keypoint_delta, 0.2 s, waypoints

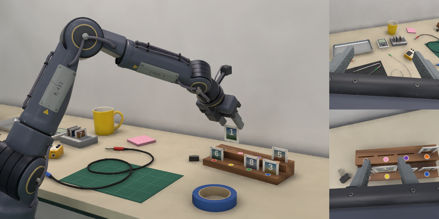R 181 386 1313, 46 72 52, 75 0 -66, 49. L -756 219 1480, 79 31 53, 55 2 -83, 110. Base. Camera 1334, -1 25 97, 100 3 0

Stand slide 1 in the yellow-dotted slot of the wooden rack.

R503500497507500497499500502 L500500500500500500500501500 B500500500
